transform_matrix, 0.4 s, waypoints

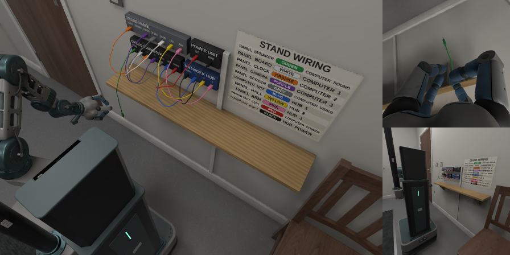R 322 -391 722, 0 -75 -67, 40 -61 68, 17, tips 0 -14 158, 21 0 125, 0 22 158, -22 0 158. Base. Camera -528 68 1693, 35 -50 -80, -82 -57 0
matrix: 0.918 0.397 -0.004 0.322 0.261 -0.613 -0.745 -0.391 -0.298 0.683 -0.667 0.722; gripper: 0.017; thumb: 0.000 -0.014 0.158; index: 0.021 0.000 0.125; middle: 0.000 0.022 0.158; ring: -0.022 0.000 0.158
base: 0.000 0.000 0.000

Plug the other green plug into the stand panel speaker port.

matrix: 0.710 0.704 0.001 0.324 0.489 -0.492 -0.721 -0.420 -0.507 0.512 -0.693 0.595; thumb: 0.000 -0.014 0.157
